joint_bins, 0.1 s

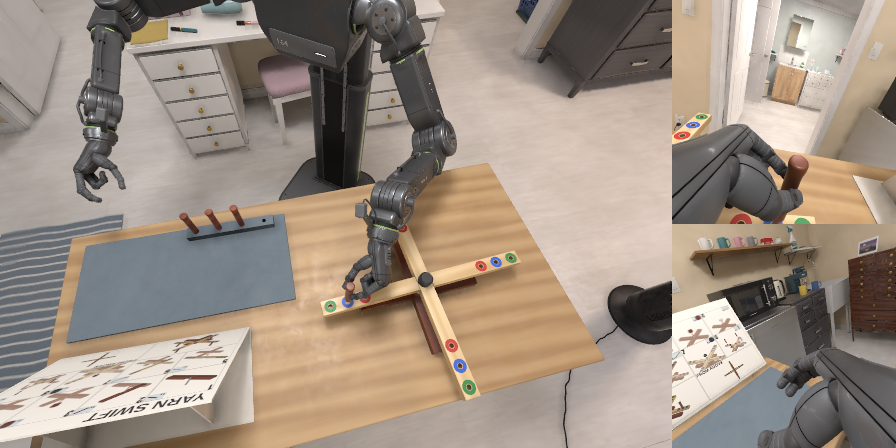R joints 80 54 -96 88 46 -17 110, 672 -212 172, 35 74 -58, 91 -43 0, 44, tips 12 11 104, 20 68 105, 5 68 105, -8 34 55, -17 33 50. L joints 17 41 -3 99 22 -53 89, 626 385 158, 68 -45 -58, -54 -84 1, 5, tips 13 -27 104, 13 -50 105, 6 -38 52, -9 -35 47, -18 -36 43. Torso joints 738. Base. Camera 807 435 767, -44 -21 -88, -45 89 1

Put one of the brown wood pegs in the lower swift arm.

128 128 128 128 128 128 128 140 128 128 128 128 128 128 128 128 128 128 128 128 128 128 128 128 128 128 128 128 128 128 0 128 128 128 128 128 128 128 128 128 128 128 128 128 128 128 128 128 128 128
